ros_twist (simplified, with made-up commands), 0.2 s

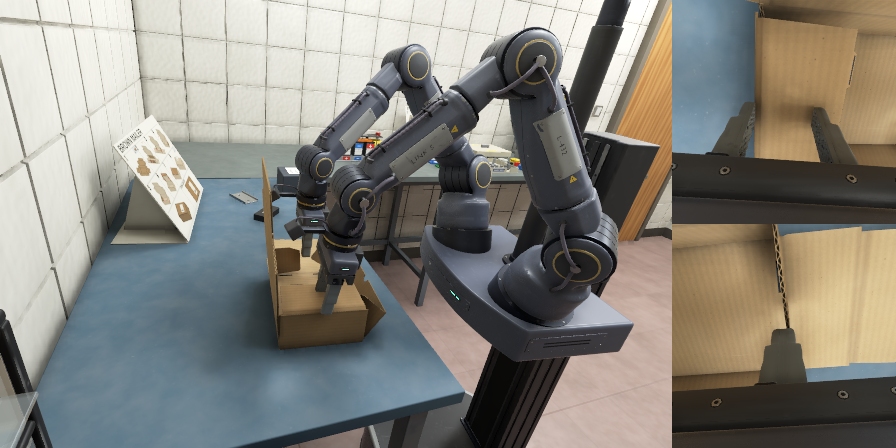R 504 -100 70, 2 0 -100, 3 -100 0, 0. L 500 120 97, 12 -8 -99, 1 -100 8, 52. Base. Camera 638 675 516, -23 -88 -42, -97 20 10

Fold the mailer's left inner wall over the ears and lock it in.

right_twist: {linear: {x: 0.006, y: -0.001, z: -0.003}, angular: {x: 0.00, y: 0.00, z: 0.00}}
right_gripper: {position: 0.000}
left_twist: {linear: {x: 0.006, y: 0.001, z: -0.004}, angular: {x: -0.01, y: 0.04, z: -0.01}}
left_gripper: {position: 0.057}
cmd_vel: {linear: {x: 0.004, y: 0.001}, angular: {z: 0.00}}
